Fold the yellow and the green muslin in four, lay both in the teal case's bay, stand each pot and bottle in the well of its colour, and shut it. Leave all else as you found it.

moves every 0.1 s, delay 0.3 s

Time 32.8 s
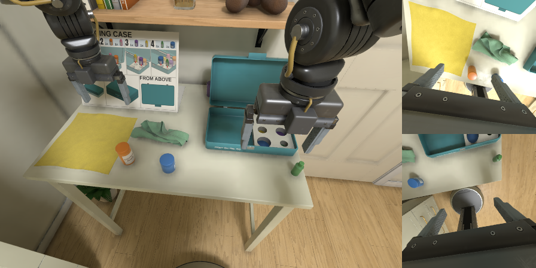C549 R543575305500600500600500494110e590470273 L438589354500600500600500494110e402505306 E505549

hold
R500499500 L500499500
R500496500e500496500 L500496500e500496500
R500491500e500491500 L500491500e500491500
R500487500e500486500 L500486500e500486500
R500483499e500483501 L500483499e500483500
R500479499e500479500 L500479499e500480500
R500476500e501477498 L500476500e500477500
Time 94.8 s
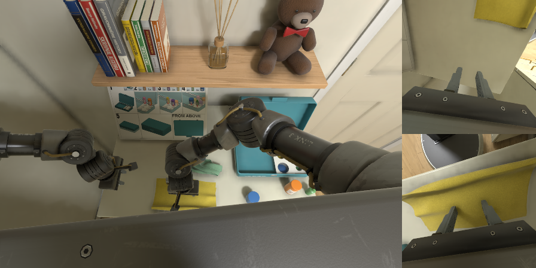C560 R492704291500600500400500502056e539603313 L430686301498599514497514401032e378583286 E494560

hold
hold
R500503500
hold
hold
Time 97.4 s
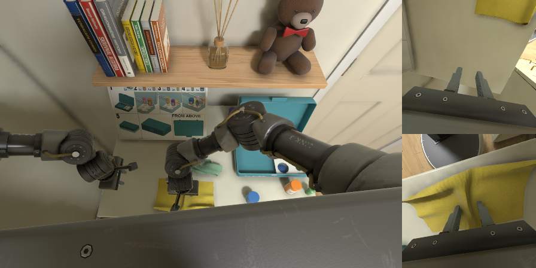C560 R492704291500600500400500502037e540604313 L430686301498599514497514401032e378583286 E494560

hold
R501503500500500500497
hold
R501503500500500500497
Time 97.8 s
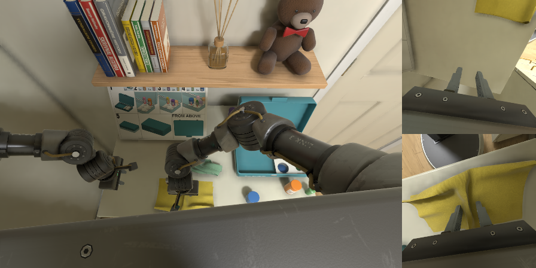C560 R491704291500600500400500502032e540604313 L430686301498599514497514401032e378583286 E494560

hold
R501503500500500500497
hold
R500503500500500500497
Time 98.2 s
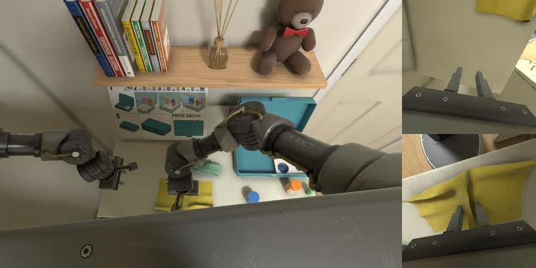C560 R492704291500600500400500502027e540604313 L430686301498599514497514401032e378583286 E494560

hold
R500503500500501500497
hold
hold
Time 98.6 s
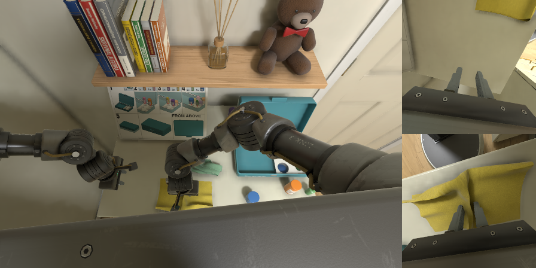C560 R492704291500600500400500502023e540604313 L430686301498599514497514401032e378583286 E494560

R501503500499500500490
R501503500499500500490
R500503500500500501494
R500503500500500500494
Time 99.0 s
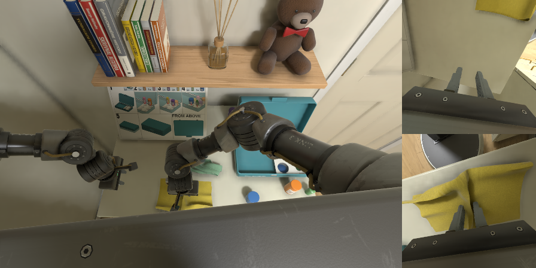C560 R492704291500600500400500502012e540604313 L430686301498599514497514401032e378583286 E494560

R500503500500500500494
R500503500500500500495
hold
hold
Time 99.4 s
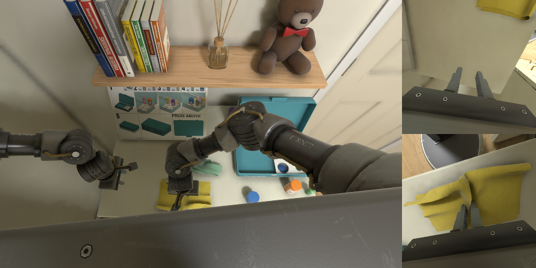C560 R492704291500600500400500502004e540604313 L430686301498599514497514401032e378583286 E494560

hold
R500503500500500500490
hold
hold
R500489500
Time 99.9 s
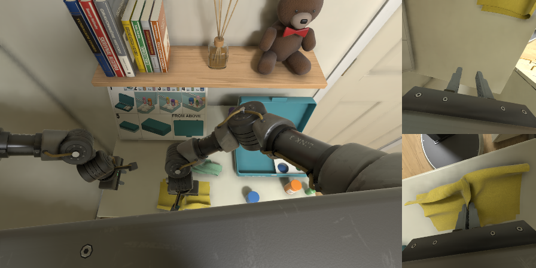C560 R492704291500600500400500502003e540604313 L430686301498599514497514401032e378583286 E494560

R500474500
R500461501
R501453500
R501450500e493465519
R500450500500500500500e488455520
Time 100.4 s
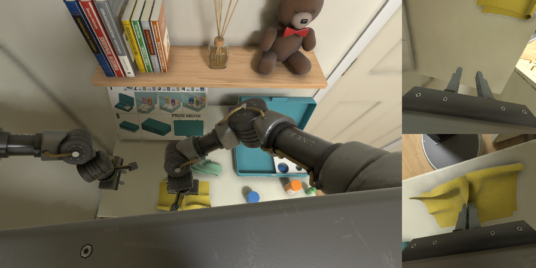C560 R492697290500600500400500502003e541599316 L430686301498599514497514401032e378583286 E494560

R502450502e489448520
R506451503499500501500e497450518
R516457509499500504500e514451521
R527465516500500507500e536460523
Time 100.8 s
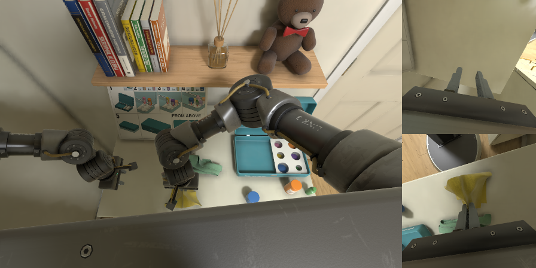C560 R492676291499600500400499502003e537582324 L430685301498599514497514401032e378583286 E494560

R534471521500499508500
R537475522500499509500
R537479523500500510500e577494511
R537481524500500511500e585497504
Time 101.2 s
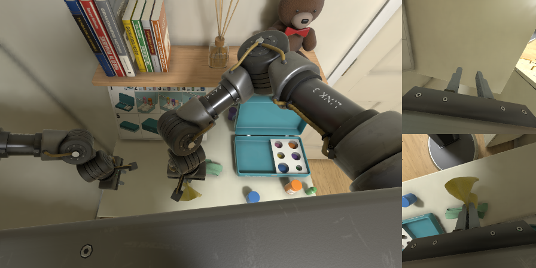C560 R498661295494600500400494502003e544567332 L430686301498599514497514401032e378583286 E494560

R539487524500499511500e590500495
R540493525500499511500e589502485
R541497525500500511500
R541499525500500511500
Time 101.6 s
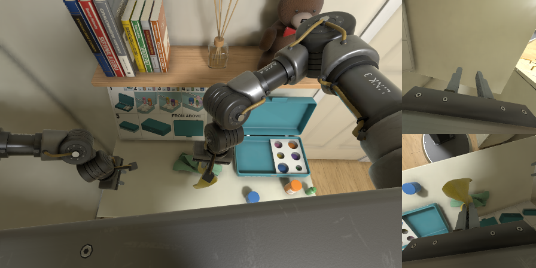C560 R513651305480598500402480502003e575563337 L430686301498599514497514401032e378583286 E494560

R541499525501500512500
R541500526501500512500
R540505525501499511500
R538511524501499510500e543503463
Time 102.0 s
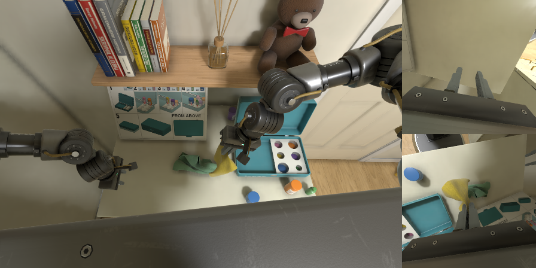C560 R531649317463593499407463501003e619565324 L430685301498599514497514401032e378583286 E494560

R534521521500500509500e530507470
R528527518500500508500e517511479
R519530512501500506500e507514488
R510529507501500503500
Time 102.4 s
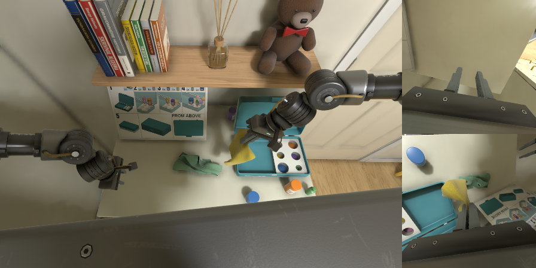C560 R546651326450587500413450500003e635566312 L430685301498599514497514401032e378583286 E494560

R503527502
R500524500
R499523499
R501523500
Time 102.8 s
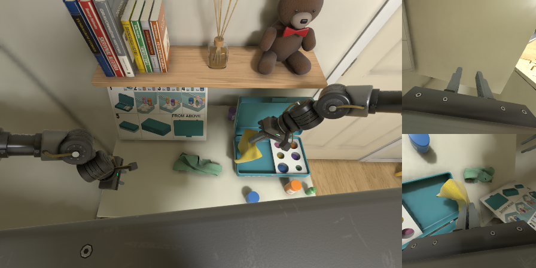C560 R555665332443582500418443500003e639573307 L430686301498599514497514401032e378583286 E494560

R506521500
R512519500
R518514500
R523512499
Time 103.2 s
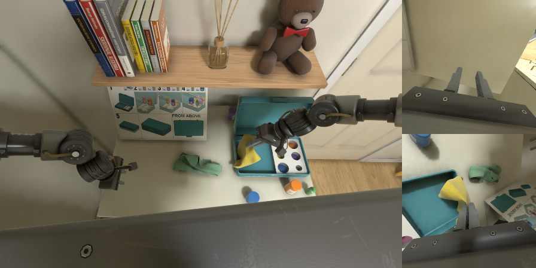C560 R555673332443582500418443500003e637577307 L430686301498599514497514401032e378583286 E494560

R525511499500500498500
R525513499500500497500
R525516499500500495500
R525518499500500494500
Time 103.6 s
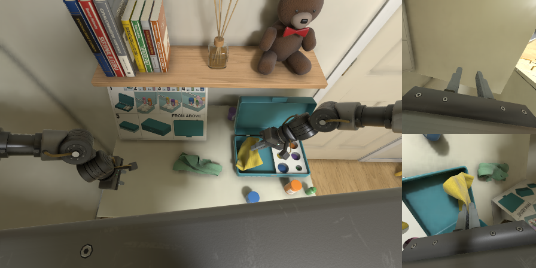C560 R562680332443582500418443500003e638580304 L430686301498599514497514401032e378583286 E494560

R522519500500500492500
R520519500500500491500
R514519500500500491500
R508519499500500491500e489505509
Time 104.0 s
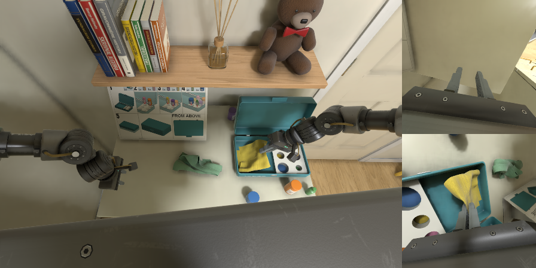C560 R572686332448585500415448500003e639580303 L430686301498599514497514401032e378583286 E494560

R502517500500500491500
R499513501500500493500
R499508500500500496500
hold
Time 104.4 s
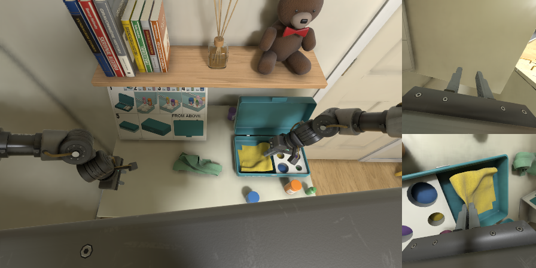C560 R579696332461592500408461500003e635583306 L430686301498599514497514401032e378583286 E494560

hold
hold
hold
hold
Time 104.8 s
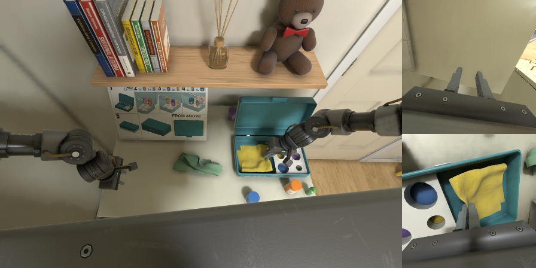C560 R579698332465594500406465499003e633584307 L430686301498599514497514401032e378583286 E494560

R500500500500500500540
R500500500500500500540
R500500500500500500540
R500499500500500500528
hold
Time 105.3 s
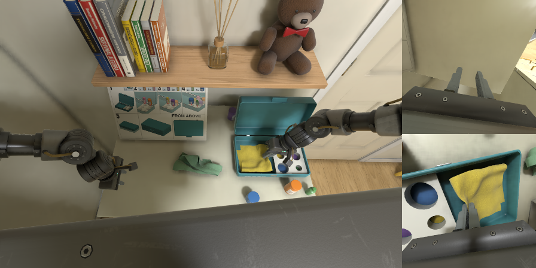C560 R579698332465594500406465500003e633584307 L430686301498599514497514401032e378583286 E494560

R500500500
R502495500
R506484499
R510473500
